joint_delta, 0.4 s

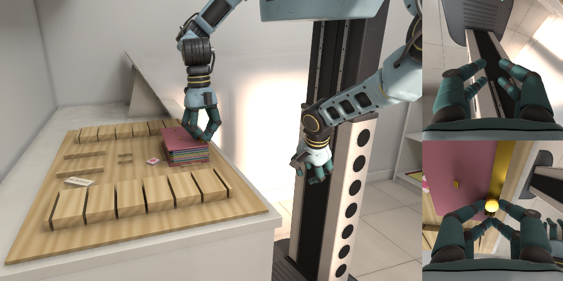R joints 37 30 -75 107 -134 86 70, 338 -55 876, -3 6 -100, -100 -2 3, 16, tips 18 -17 129, 19 15 130, -19 3 129, -19 -6 129. L joints 32 45 -114 110 -140 38 3, 74 86 760, -31 -35 -88, 22 -93 29, 19, tips 19 18 131, 19 -18 131, -19 -18 131, -19 18 131. Torso joints 831. Base. Camera 666 633 1140, -43 -84 -34, -89 46 -2

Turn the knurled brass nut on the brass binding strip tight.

R479497525500482507610485t500534479i500452455m500458454r500543456 L500500500499500500500501t500500500i500500500m500500500r500500499 B500500500
